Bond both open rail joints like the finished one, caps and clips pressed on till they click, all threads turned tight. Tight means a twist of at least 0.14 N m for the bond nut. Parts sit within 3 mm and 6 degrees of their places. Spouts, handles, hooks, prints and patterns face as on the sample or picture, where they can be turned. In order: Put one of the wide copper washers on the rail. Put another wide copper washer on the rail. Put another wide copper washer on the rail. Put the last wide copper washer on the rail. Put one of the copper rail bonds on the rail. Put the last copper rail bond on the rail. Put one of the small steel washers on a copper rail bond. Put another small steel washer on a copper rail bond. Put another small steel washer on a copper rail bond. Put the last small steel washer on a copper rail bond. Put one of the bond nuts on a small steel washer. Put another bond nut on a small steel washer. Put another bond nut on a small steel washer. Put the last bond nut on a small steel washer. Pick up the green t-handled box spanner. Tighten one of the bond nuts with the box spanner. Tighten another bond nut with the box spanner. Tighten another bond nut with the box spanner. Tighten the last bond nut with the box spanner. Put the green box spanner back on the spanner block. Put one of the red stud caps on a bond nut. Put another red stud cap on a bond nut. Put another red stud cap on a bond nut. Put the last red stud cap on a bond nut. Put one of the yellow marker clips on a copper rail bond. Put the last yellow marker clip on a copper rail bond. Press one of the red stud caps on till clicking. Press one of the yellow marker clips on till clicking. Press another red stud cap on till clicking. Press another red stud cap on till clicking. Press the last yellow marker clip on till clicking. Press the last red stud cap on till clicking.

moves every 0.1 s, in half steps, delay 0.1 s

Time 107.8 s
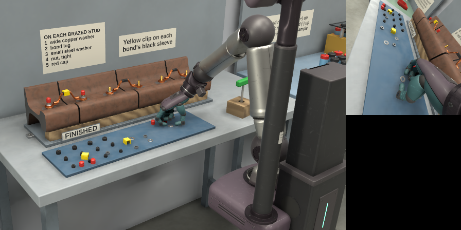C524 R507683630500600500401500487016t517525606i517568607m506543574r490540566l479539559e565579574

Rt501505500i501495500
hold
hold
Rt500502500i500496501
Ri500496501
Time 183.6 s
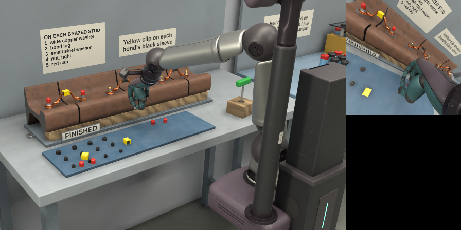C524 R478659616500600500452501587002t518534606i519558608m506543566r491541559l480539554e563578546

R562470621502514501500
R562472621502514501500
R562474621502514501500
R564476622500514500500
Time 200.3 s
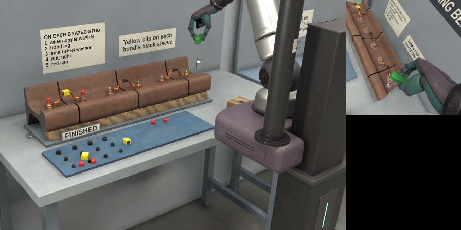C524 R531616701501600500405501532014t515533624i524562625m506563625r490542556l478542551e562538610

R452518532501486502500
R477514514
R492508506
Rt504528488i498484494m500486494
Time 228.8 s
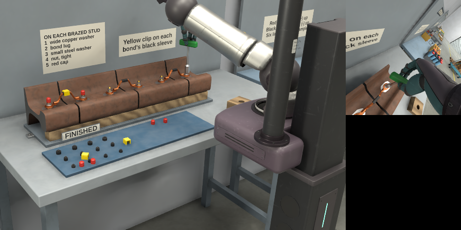C524 R523624708500600500562500579014t515533624i523561625m507562624r490543556l478542551e511570596

hold
R502502499
R502502499500500500500
hold
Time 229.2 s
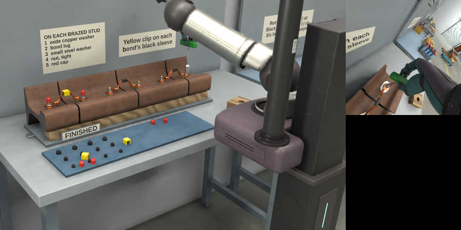C524 R523624708500600500569500572014t515533624i523561625m507562624r490543556l478542551e511573597

hold
R502494499
R502486501500492500500
R502484501500454500500
R502486501500410500500e530412469
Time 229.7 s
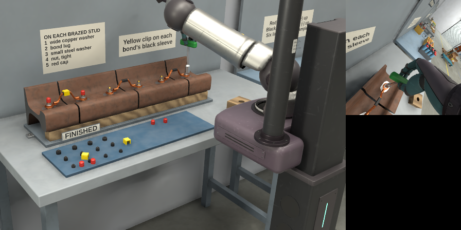C524 R523624708500600500569500573014t515533624i523561625m507562624r490543556l478542551e511572597

R501492498500380500500e560378477
R503498497500372500500
R502500499502374501500
R501498498502376501500
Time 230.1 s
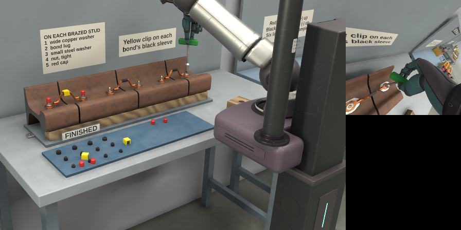C524 R523623708500600499518501598014t515533624i523561625m507562624r490543556l478542551e519555594

R499494498502374501500e650428565
R499490498501368502500
R498490499501360504500
R500490500501356504500e600536603
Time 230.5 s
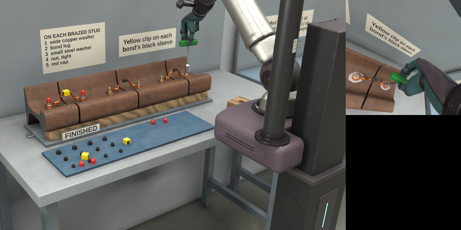C524 R523623707502600498449502586014t515533624i523561625m507562624r490543556l478542551e543541603

R502496499501372504500e571556597
R505506497501414504500
R505514497501474504500
R502512499499544502500
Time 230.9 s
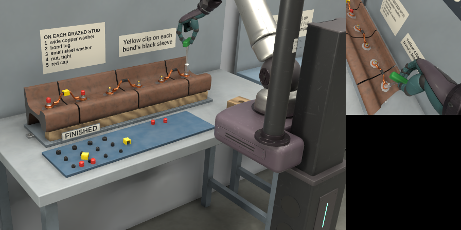C524 R523623708502600500405501530014t515533624i523561625m507562624r490543556l478542551e556547618

R502506499499598502500
R501504498500628500500e421458411
R502506499500638500500
R504506499500634500500
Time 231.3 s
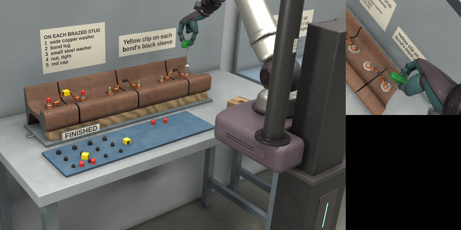C524 R523624708500600500423501564014t515533624i523561625m507562624r490543556l478542551e551542610

R504506499502628501500e354548422
R504504499502624499500
R502502499502624499500t504531486
R500502500502626499500
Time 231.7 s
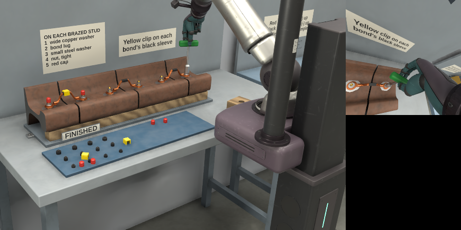C524 R524624708499600499487501599014t515533624i523561625m507562624r490543556l478542551e530547597

R500502500502630499500
R501498498501620496500
R503490497501582496500
R505484497501526498500
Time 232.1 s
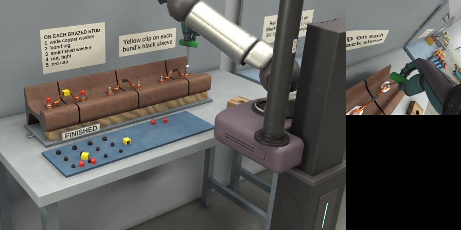C524 R523624708499600500555501584014t515533624i523561625m507562624r490543556l478542551e512568595

R502484499500454500500e510460480
R501488498500402500500
R501496498500378500500
R502498499500372500500
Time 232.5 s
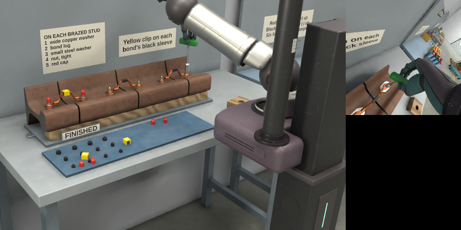C524 R523623708500600499548501588014t515533624i523561625m507562624r490543556l478542551e513565594

R502500499502374501500
R501496498502376501500e647404554
R499492498504372501500
R498490499503366503500
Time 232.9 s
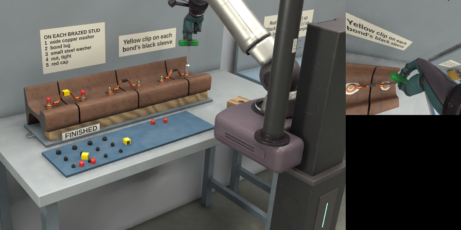C524 R523623708501600498478502597014t515533624i523561625m507562624r490543556l478542551e533544598

R500490500503358505500e616512597
R502490501501354504500
R502500499501382504500
R504510499501428504500
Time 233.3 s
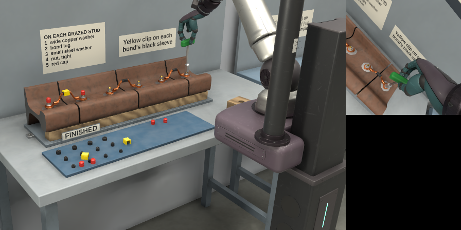C524 R523623708502600500415502553014t515533624i523561625m507562624r490543556l478542551e552543612

R505514497499498502500
R501510498499564502500
R501504498500610500500e441452421
R501504496500632500500
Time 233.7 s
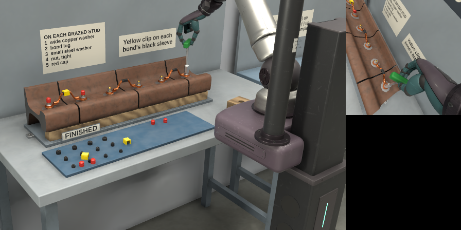C524 R523624708501600500408501538014t515533624i523561625m507562624r490543556l478542551e556546617

R504504499500636500500t505531486m498486494
R504506499500632500500e368522415
R504506501502626499500
R502504501502624499500
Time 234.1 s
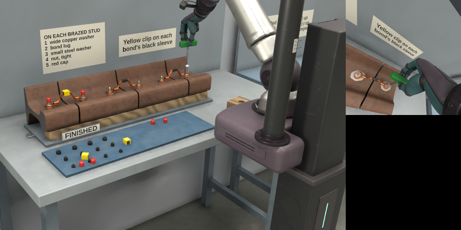C524 R523624708500600499458501591014t515533624i523562625m505562624r490543556l478542551e540542602

R502502499502624499500t506532485i498483494
R501502498502626499500
R501502498501632496500e408652510
R501502498501610496500
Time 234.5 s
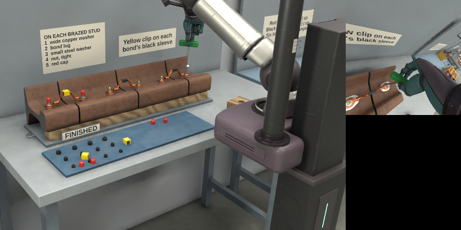C524 R524624708499600499527501596014t515533624i524562625m505562624r490543556l478542551e517558594

R502502499501570496500t504531486
R505502497
hold
Rt504529487i498484494m500487494
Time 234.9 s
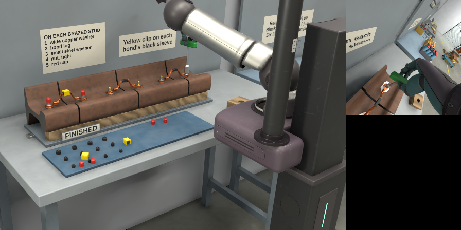C524 R524624708500600500569500573014t515533624i524562625m505562624r490543556l478542551e510573597

hold
R502500499
R502492499t504528488i497485494
R501484498500490500500
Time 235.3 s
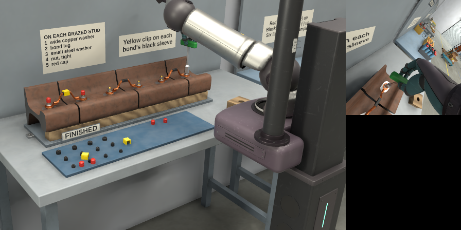C524 R524624708500600500569500572014t515533624i524562625m505562625r490543556l478542551e510573597

R500484500500448500500
R500488500500406500500
R502494499500378500500e566376479
R502498499500372500500
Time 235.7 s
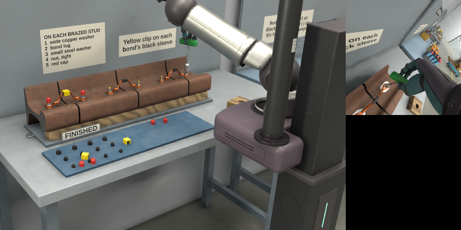C524 R523623708500600499551501586014t515533624i524562625m505562625r490543556l478542551e512566594

R502500499502374501500
R501496498502376501500
R501494498501374502500e650428567
R499490498501368502500t503529487i498484494
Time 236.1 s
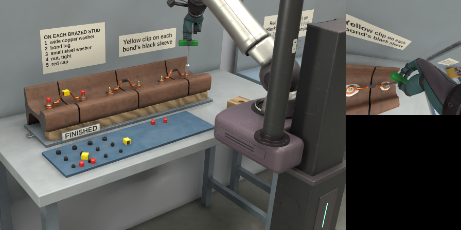C524 R523624708501600498481502598014t515533624i524562625m505562624r490543556l478542551e531545598

R500490500501360502500
R500490500501354504500e597540604
R504496499501374504500e569558594
R505508497501418504500
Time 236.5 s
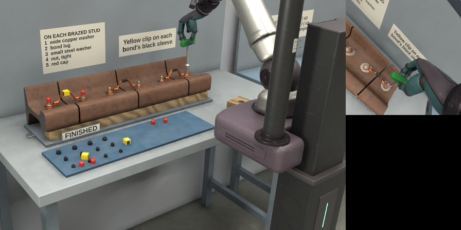C524 R523623708502600499418502557014t515533624i524562625m505562625r490543556l478542551e552543612

R505514497501478504500
R503512497499542502500
R501504498499586502500
R501504498500612500500
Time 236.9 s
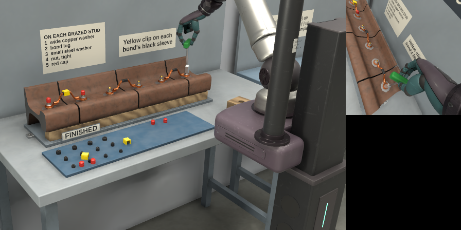C524 R523624708500600500406500533014t515533624i524562625m505562625r490543556l478542551e556547617

R502506499500620500500e417474419
R504506499500622500500
R504504499502604501500
R502502501502568501500
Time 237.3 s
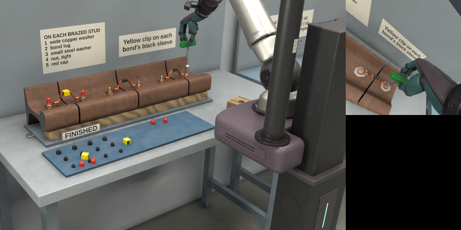C524 R523624708500600499445501583014t514533624i524562625m505562624r490543556l478542551e544541605

hold
R504504501500512500500
hold
R502504499
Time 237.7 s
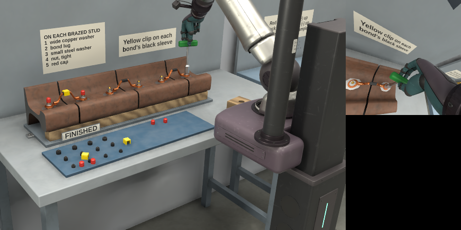C524 R523624708500600500471500596014t514533624i524562625m505562624r490543556l478542551e536543599

Ri497483494m500486494
R502504499500506500500
R502504499498536499500
R504506499498574499500e399568468
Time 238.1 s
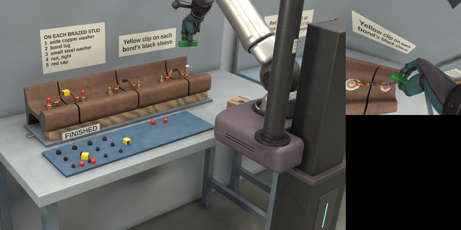C524 R523624708500600500474500596014t514533624i525561625m505562624r490543556l478542551e535543599

R501504498500602500500t505528488i497485494m500487494
R501502498502612499500
R499502498502586499500
R501502498502552499500
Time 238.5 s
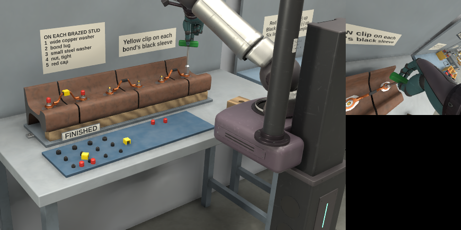C524 R523624708499600500527501596014t514533624i524561625m506562624r490543556l478542551e519556594

R502502499
hold
hold
hold
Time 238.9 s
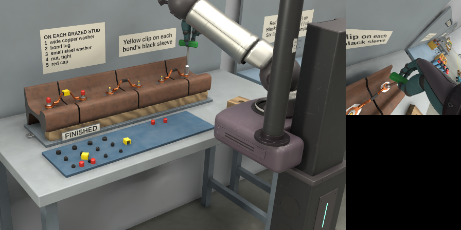C524 R523624708500600501541500591014t514533624i524561625m506562624r490543556l478542551e513563593

R502494499
R502486499498494499500
R502484501498460499500e527460499
R502488501498424499500e566418508
R504494499500396500500e606390523
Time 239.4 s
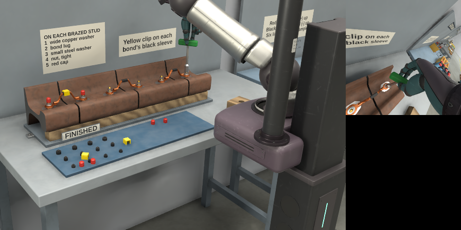C524 R523623708500600499530501595014t515533624i524561625m506562624r490543556l478542551e514561593

R502496499502384501500
R501494498501380502500
R499492498501378502500e641444569
R501490498501378502500e622480576
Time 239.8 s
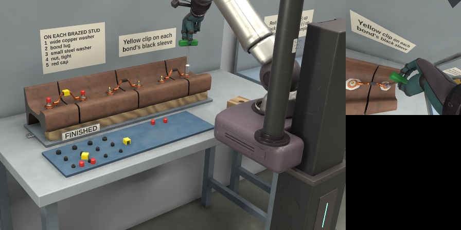C524 R523623708501600498466502594014t515533624i524561625m506562624r490543556l478542551e534544599

R501492498503378503500e598510581
R501494498501378502500
R501498498501384502500
R502506499499416502500
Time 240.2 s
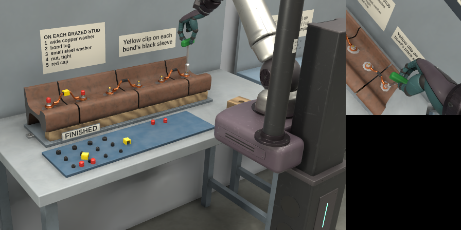C524 R523623708502600500414501550014t515533624i524561625m506562624r490543556l478542551e551543611

R505516497499460504500i497484493
R503514497499522502500
R501508496499572502500
R501504496500604500500e444456426
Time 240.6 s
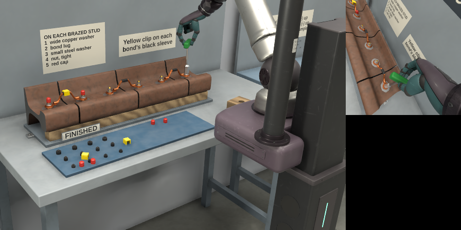C524 R523624708500600501406500535014t515533624i524561625m506562624r490543556l478542551e556548618

R502502499500618500500t505530487i496483493m500486494
R504500501500622500500
R504498501500616500500
R502498501502584501500t505531486i498482493
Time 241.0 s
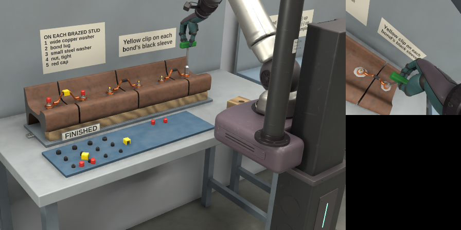C524 R523625708500600499447501585014t514533624i522561625m506562624r490543556l478542551e546541606

hold
hold
hold
Rt509530487i498484494m499485493
